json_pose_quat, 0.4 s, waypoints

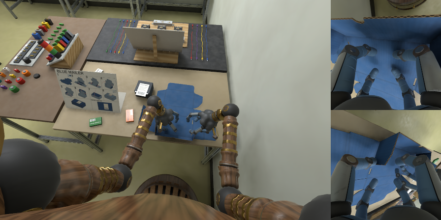R 545 -107 84, 1 54 -84, 37 78 51, 74, tips 0 -47 179, 47 0 179, 0 47 179, -48 0 179. L 546 46 26, -1 -36 -93, -71 66 -24, 63, tips 0 37 174, 45 0 178, 0 -45 178, -37 0 175. Base. Camera 98 10 1019, 49 8 -87, 16 -99 0
{"right": {"position": [0.545, -0.107, 0.084], "rotation": [0.050, -0.184, -0.941, -0.279], "gripper": 0.074, "thumb": [0.000, -0.047, 0.179], "index": [0.047, 0.000, 0.179], "middle": [0.000, 0.047, 0.179], "ring": [-0.048, 0.000, 0.179]}, "left": {"position": [0.546, 0.046, 0.026], "rotation": [0.077, 0.377, -0.908, 0.166], "gripper": 0.063, "thumb": [0.000, 0.037, 0.174], "index": [0.045, 0.000, 0.178], "middle": [0.000, -0.045, 0.178], "ring": [-0.037, 0.000, 0.175]}, "base": [0.000, 0.000, 0.000]}

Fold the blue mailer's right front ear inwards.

{"right": {"position": [0.547, -0.066, 0.091], "thumb": [0.000, -0.046, 0.179], "index": [0.048, -0.001, 0.179], "ring": [-0.047, 0.000, 0.179]}, "left": {"position": [0.546, 0.044, 0.015], "rotation": [0.075, 0.375, -0.907, 0.178], "gripper": 0.072, "thumb": [0.000, 0.046, 0.179], "ring": [-0.046, 0.000, 0.179]}}
